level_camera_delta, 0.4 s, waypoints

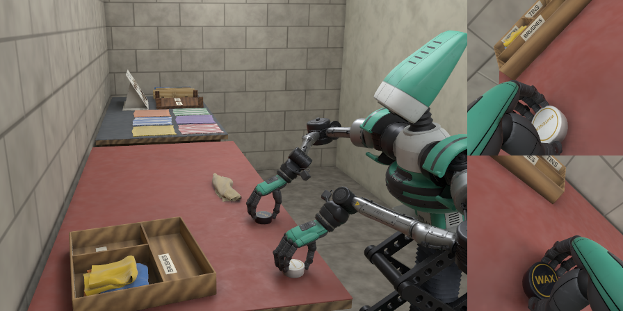R 103 618 1424, -10 99 -2, -97 -11 -23, 53, tips 15 14 124, 21 82 125, 4 82 126, -13 77 122, -28 79 109. L 161 618 1098, -11 99 -1, 99 11 10, 53, tips 16 -15 124, 21 -82 125, 4 -83 125, -12 -76 122, -28 -79 109. Base. Camera 641, 0 28 96, 100 0 0

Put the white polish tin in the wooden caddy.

R500495500500500500485t501520497i500489499m500492499r500500500l500500500 L501495500500500500485t501481497i499512499m501508499r500500500l500500500 B500500500
